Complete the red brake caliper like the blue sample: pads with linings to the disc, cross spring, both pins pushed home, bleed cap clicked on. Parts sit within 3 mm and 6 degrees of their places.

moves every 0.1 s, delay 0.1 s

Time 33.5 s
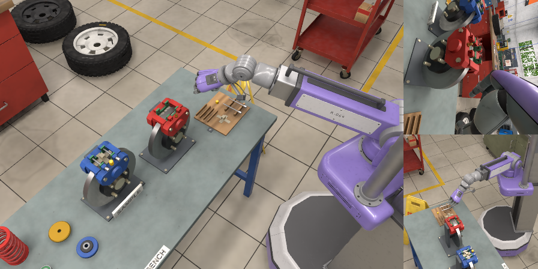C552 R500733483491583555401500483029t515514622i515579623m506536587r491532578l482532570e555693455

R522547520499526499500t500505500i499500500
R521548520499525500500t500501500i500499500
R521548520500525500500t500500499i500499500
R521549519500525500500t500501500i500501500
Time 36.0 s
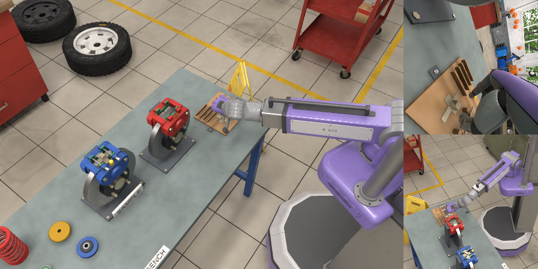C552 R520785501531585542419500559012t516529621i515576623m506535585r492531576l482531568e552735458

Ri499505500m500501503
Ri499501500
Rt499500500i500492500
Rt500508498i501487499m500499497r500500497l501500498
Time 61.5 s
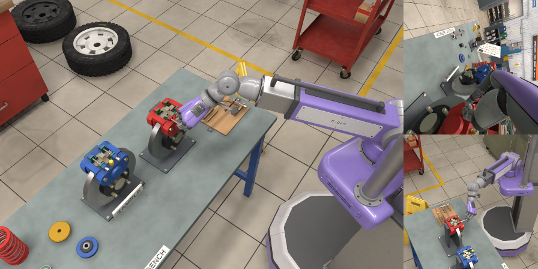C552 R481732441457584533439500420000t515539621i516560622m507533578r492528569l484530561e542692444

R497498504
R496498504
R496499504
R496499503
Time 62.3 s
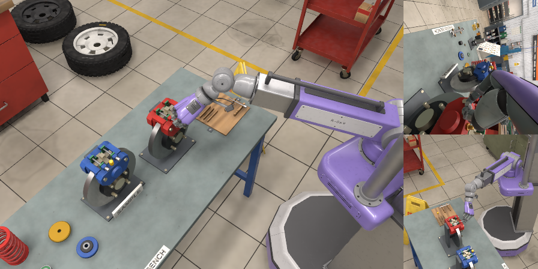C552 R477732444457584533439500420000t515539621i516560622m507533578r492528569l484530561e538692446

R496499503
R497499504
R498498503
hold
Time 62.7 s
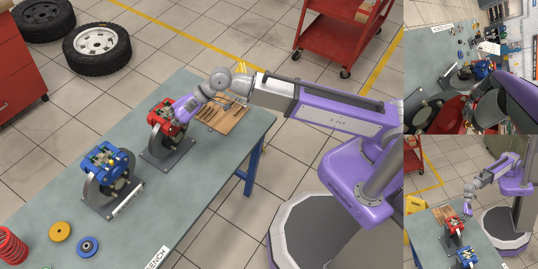C552 R475732445457584533439500420000t515539621i516560622m507533578r492528569l484530561e536692448

R500499500
hold
hold
Rt501512495i501490497r500500498l500500502
Rt500504498i500497499r500500499l500500501
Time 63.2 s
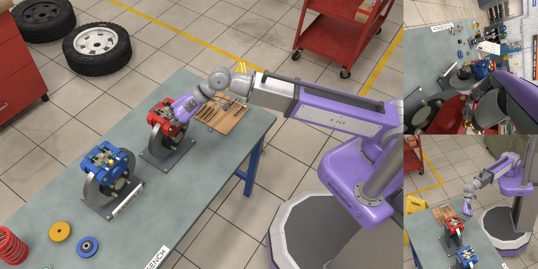C552 R475732445457584533439500420000t515539621i516560622m507533578r492528569l484530561e535692448

Rt500499500i500501500r499500500l501500500
Rr499500500l501500500
Rt500499500r500500499
Ri500501500r500500499
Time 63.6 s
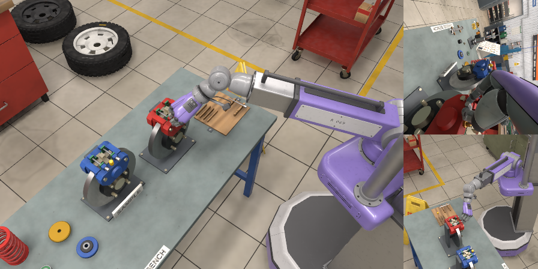C552 R475732445457584533439500420000t515537622i516562622m507533577r492528570l483529561e535692448

R502499500t500497500i499503501
R506498497t500496500i499504501
R511497494m500500501r500500501l500500501
R513497496t500496500i500501500m500501503r500501503l500500503
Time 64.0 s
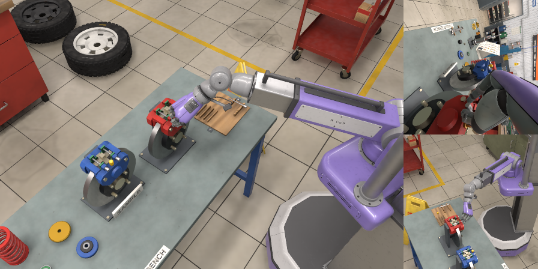C552 R476732444456584533439500420000t515534622i515565623m507533577r492528570l483529561e536692447

R513498500t500497500m500501505l499502506
R509498505m500501505r499501503
R505498509m500501504r499501503
R499498510t500499500m500501503r499501503l500501502
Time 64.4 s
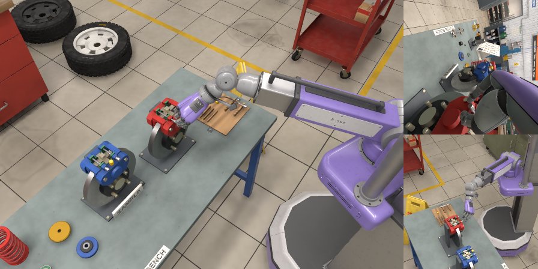C552 R480731445456584533439500420004t515531622i515565623m507534583r492530574l482531566e541691447

R495499508m500501503r500501503l500501502
R494500506m500501502l500501502
R495499504m500501502l500501502
R497499503m500501501l500501502
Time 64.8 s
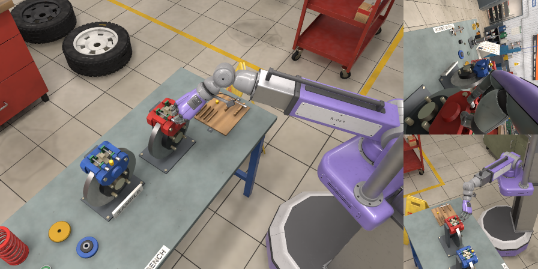C552 R478731448457584533439500420005t515530622i515565623m507535586r492531577l482532569e539691450

R498499503
R498499503
hold
hold
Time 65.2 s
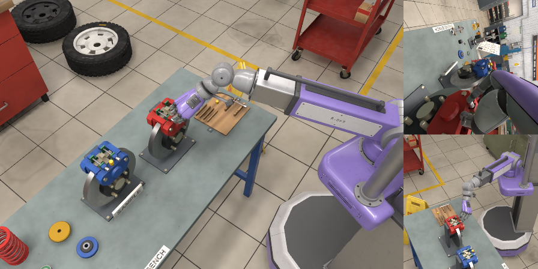C552 R477731448457584533440500420005t515530622i516565622m507536587r492531578l481532570e537691451

Ri498502500
hold
R505499500t500494500i497508500
R516497496t500492500i497512500
R527501502
R534511519500500499500i500502500
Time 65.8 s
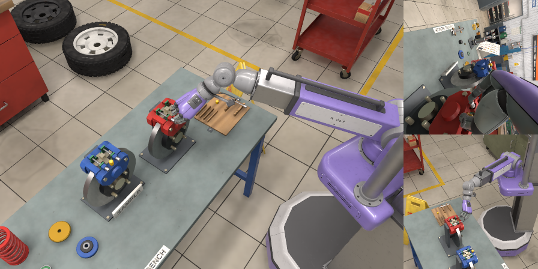C552 R480731448456584533440500420013t515525622i514572623m507536587r492531578l481532570e540691450

R536520533
R536524539499500499500i501498500
R536524538499500499500
R536524538499500498500
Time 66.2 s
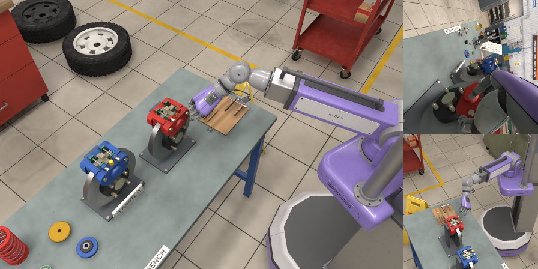C552 R494738459457584532440500420018t515522622i515574623m507536587r492531578l481532570e553697458

R536524538499500498500
R535524538499500498500
R536524539
R536523539500500498500
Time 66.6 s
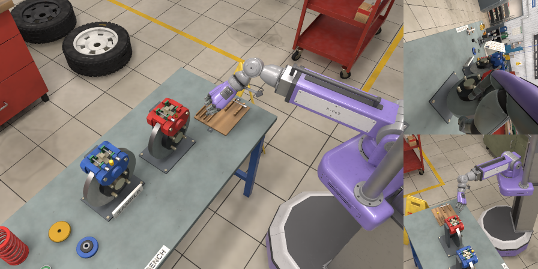C552 R508748474458586531440499420018t515522622i515573623m507536587r492531578l481532570e565705471

R536524538499500498500
R536524538499500498500
R536524539
R536524539500500498500
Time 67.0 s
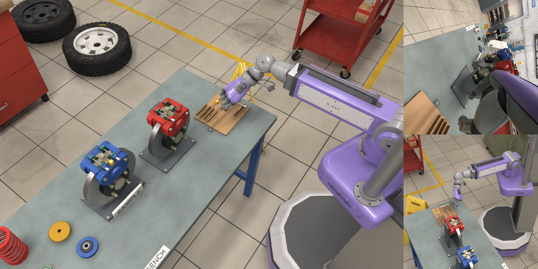C552 R523758490459587529440499420018t515522622i515573623m507536587r492531578l481532570e577713484

R535524539
R535524538499500498500
R534527536
R530531532500500498500
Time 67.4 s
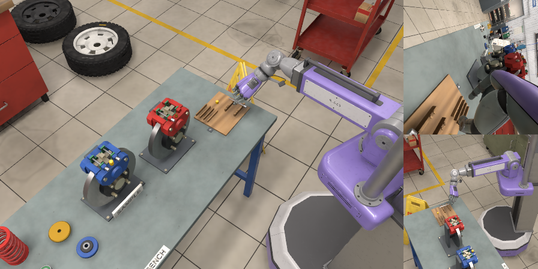C552 R537769506460587528441499420018t515522622i515573623m507536587r492531578l481532570e588721498

R522531523500500498500
R511528512
R503519503
R501508499
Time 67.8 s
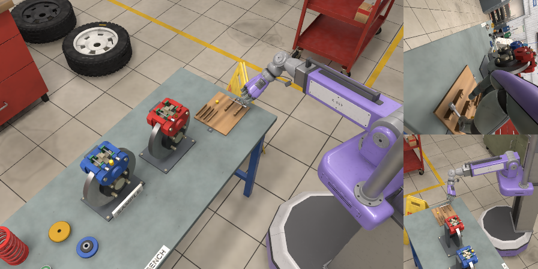C552 R546782516461588527441499419018t515522622i515573623m507536587r492531578l481532570e594731507

R501501499
hold
hold
R500507500t500503500i500499500
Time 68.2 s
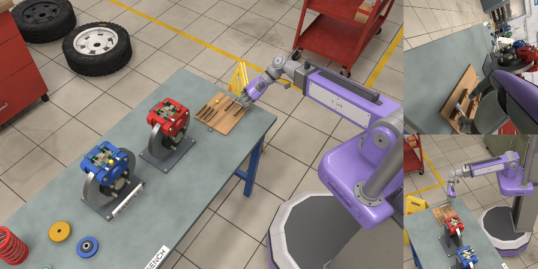C552 R546784516462588528441500420018t515522622i515573623m507536587r492531578l481532570e594733507

R500514500t500504500i500498500
R501516500t500504500i500498500
R501513500t500503500i500498500
R501507500t500503500i500498500
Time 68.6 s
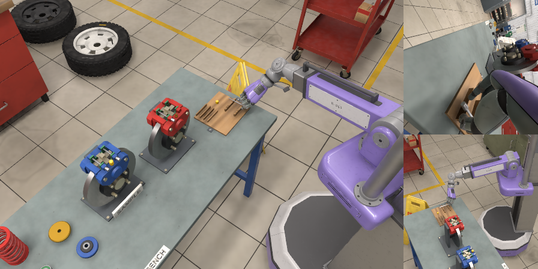C552 R546789516462588528441500420013t515526622i515572623m507536587r492531578l481532570e593737507

R501502500
hold
Ri500498500
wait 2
Ri500498500
hold
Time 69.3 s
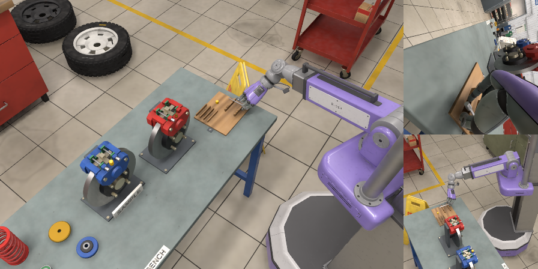C552 R546791516462588528441500420009t515528622i515568623m507536587r492531578l481532570e593738507

Ri500501500
Rt500499500i500502500
Rt500503500i500499500
Rt500504500
hold
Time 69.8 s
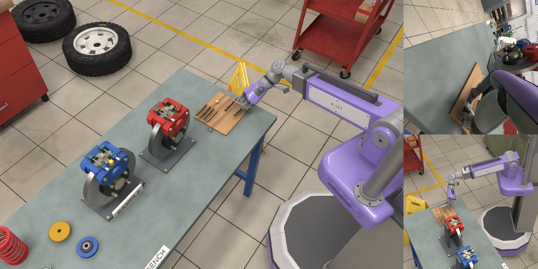C552 R546791516462588528441500420007t515529622i515568623m507536587r492531578l481532570e593738507

Rt500504500i500497500
hold
Rt500503501i500497500
Rt500503500i501496499
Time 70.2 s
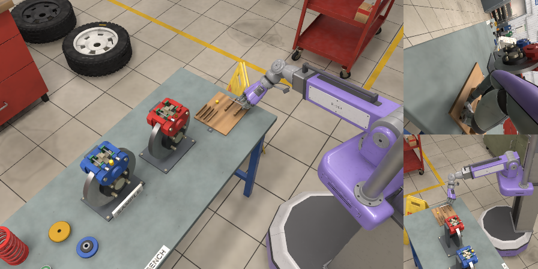C552 R546791516462588528441500420001t515534622i515564623m507536587r492531578l481532570e593738507

Rt500504500i501495499
Rt500504500i500499500
Rt499500500i499507501
Rt500505498i500501500m500500499r500500499l501500500
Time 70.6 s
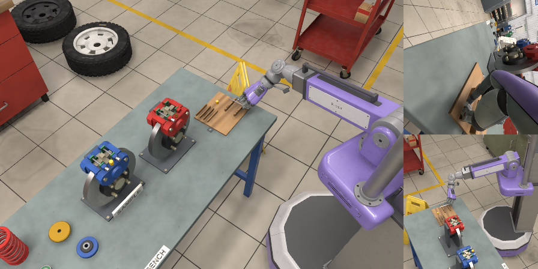C552 R546791516462588528441500420000t515537622i516562622m507536587r492531578l481532570e593738507

Rt501515494i501489497m500498496r500499496l501499497
Rt502518493i502483496m500498496l502499496
Rm500498496r500499496
Rm500498496r500499496l502500496
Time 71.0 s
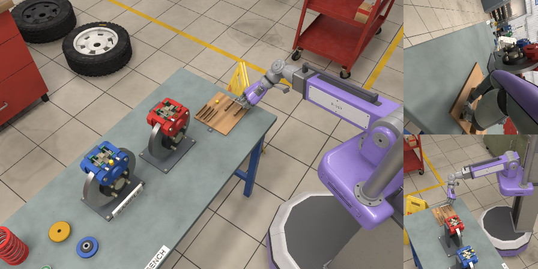C552 R546791516462588528441500420000t515540621i516561622m507535585r492530575l483531566e593739507

Rm500498496r500499496l501499496
Rm500498496r500499496l501499496
Rm500498496r500499496l501499496
Rm500499496r500499496
Rm500499496r500499496l500500498
Rm500499496r500500496l500501498
Rm500499496l501500503
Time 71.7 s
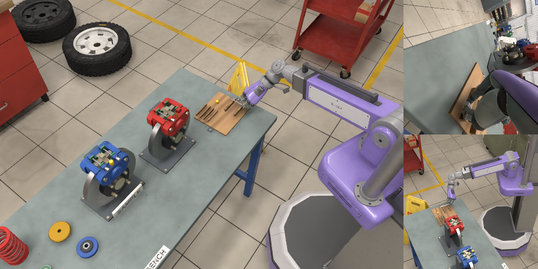C552 R546791516462588528441500420000t515539622i516560622m506534579r492528567l483530559e593738507

Rl501500503
hold
Rl501500503
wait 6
R500487499
R499475497
R493465488
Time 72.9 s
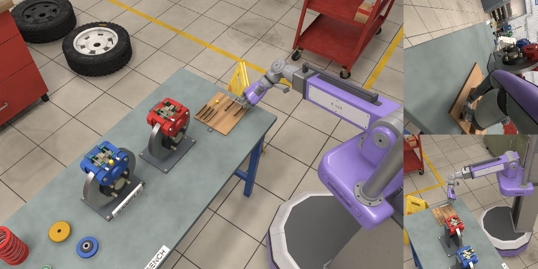C552 R546789516462588528441500420000t515540622i516561622m506533576r492528567l484530560e593737507

R487462478
R481464469
R477468464
R474471464
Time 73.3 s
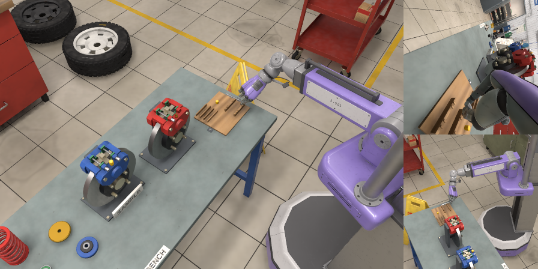C552 R541775508463588528441500420000t515540622i516561622m506533576r492528567l484530560e590725499

R472471466
R471471467
R471470466
R472470464
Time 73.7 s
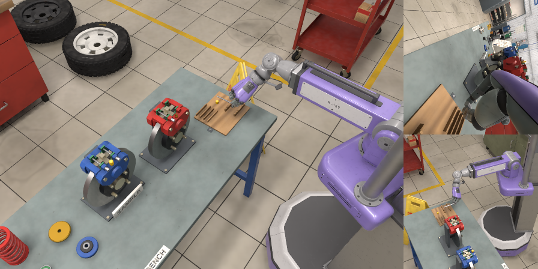C552 R529763494463588528440500420000t515540622i516561622m506533576r492528567l484530560e581715487

R473470463
R475469461
R478470460
R481470458
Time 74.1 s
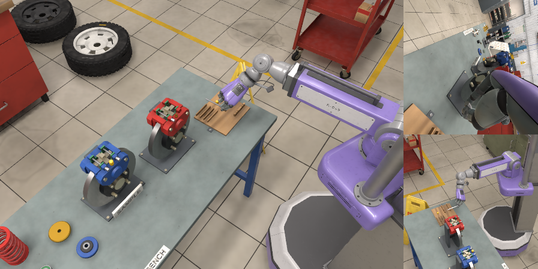C552 R518750478463588528440500420000t515540622i516561622m506533576r492528567l484530560e572706475

R482471458
R482473458
R480474458
R479478460
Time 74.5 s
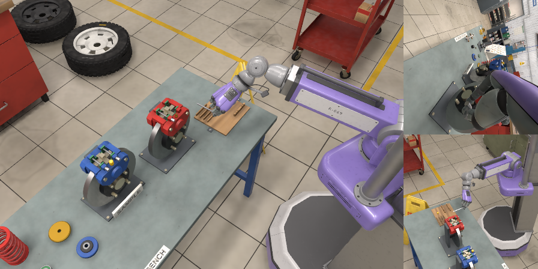C552 R509738460463588528440500420000t515540622i516561622m506533576r492528567l484530560e565696461

R478482462
R482489471
R487496480
R494499490
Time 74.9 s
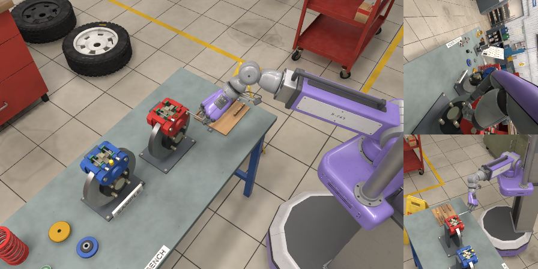C552 R501731445463588528440500420000t515540622i516561622m506533576r492528567l484530560e557690449

hold
hold
hold
hold
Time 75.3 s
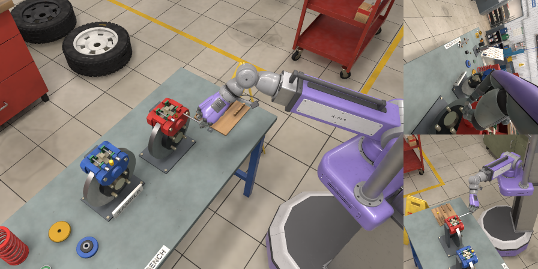C552 R499731442462588528441500420000t515540622i516561622m506533576r492528567l484530560e556690447

hold
R500500502501500502500
R498500504502500503500
R497500504503499503500
R497499504502499502500
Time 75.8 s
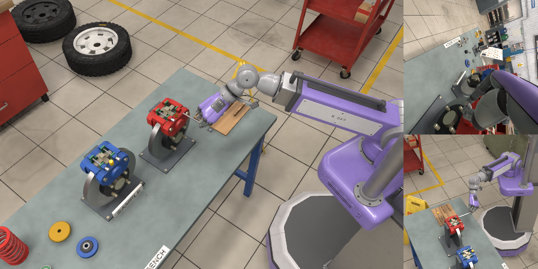C552 R499732443461587528441499420000t515540622i516561622m506533576r492528567l484530560e556691447

R496499504
R496499504
R496499504
R496499504
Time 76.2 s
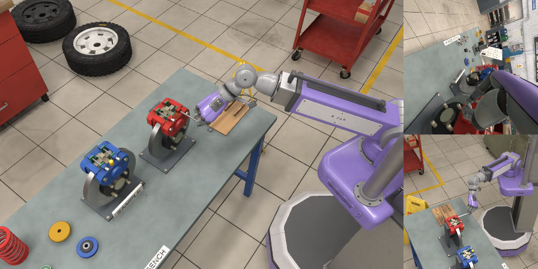C552 R496732445459586530441500419000t515540622i516561622m506533576r492528567l484530560e555692448

R496499504
R496499504
R497499504
R497499503
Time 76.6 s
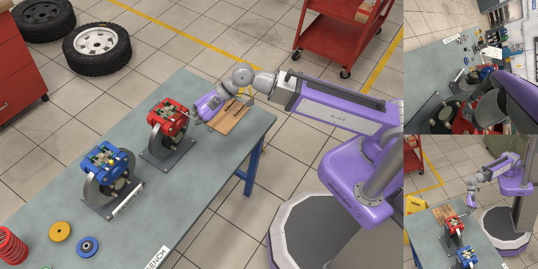C552 R494732446459586530441500419000t515540622i516561622m506533576r493528567l484530560e553691449

R496499503
R496499504
R496499504
R496499504
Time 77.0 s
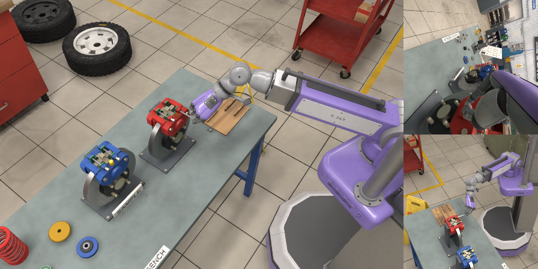C552 R492732447459586530441500419000t515540622i516561622m506533576r493528567l484530560e551691451

R496499504
R497499504
R497499504
R496499504
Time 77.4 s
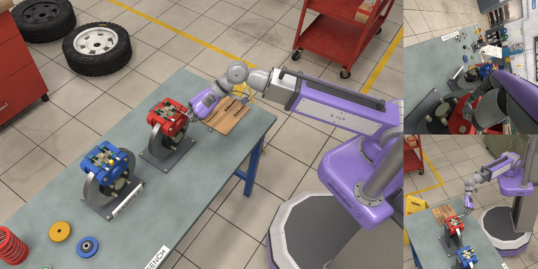C552 R490732449459586530441500419000t515540622i516561622m506533576r493528567l484530560e549691452

R496499504
R496499504
R496499504
R496499504
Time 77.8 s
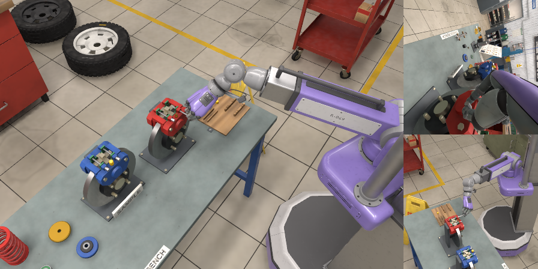C552 R488732451459586530441500419000t515540622i516561622m506533576r493528567l484530560e547691453

R496499503
R497499503
R497498504
R496498504
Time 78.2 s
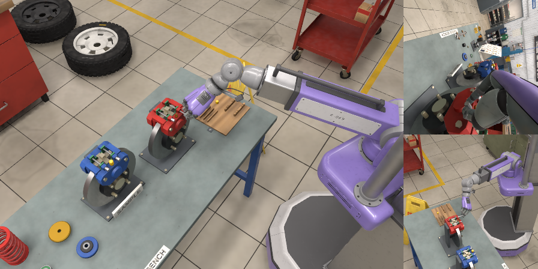C552 R486732452459586530441500419000t515540622i516561622m506533576r493528567l484530560e545691455

R496499503
R496499503
R496499504
R496499504
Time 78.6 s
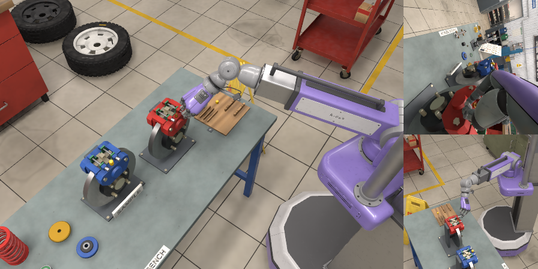C552 R484732453459586530441500419000t515540622i516561622m506533576r493528567l484530560e542691456

R497499504
R497499503
hold
hold
